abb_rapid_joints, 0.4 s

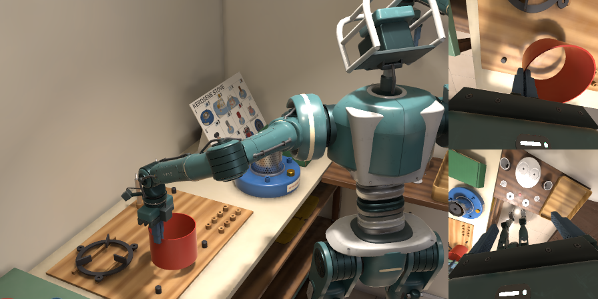R joints 136 27 -124 61 -51 102 -154, 524 -242 517, 0 0 -100, 0 -100 0, 110. L joints 79 138 -108 102 93 -64 16, 32 634 149, -1 1 -100, 81 -59 -1, 2. Torso joints 480. Base. Camera -1281 575 1101, 88 -9 -46, -12 -99 -3
T_ROB_R: MoveAbsJ [135.9,27.1,-123.9,61.1,-51.0,101.9,-154.2], vmax, fine, tool0;
T_ROB_R: g_MoveTo 110.0;
T_ROB_L: MoveAbsJ [78.8,138.0,-108.1,101.9,92.7,-63.6,15.9], vmax, fine, tool0;
T_ROB_L: g_MoveTo 2.4;
Set_torso [479.9];
Set_base [0.0,0.0,0.0];

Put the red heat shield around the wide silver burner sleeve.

T_ROB_R: MoveAbsJ [135.9,27.1,-123.9,61.2,-51.0,101.8,-154.1], vmax, fine, tool0;
T_ROB_L: MoveAbsJ [75.8,135.3,-98.6,116.7,90.6,-69.2,34.5], vmax, fine, tool0;
T_ROB_L: g_MoveTo 0.5;
Set_base [0.2,0.0,0.0];
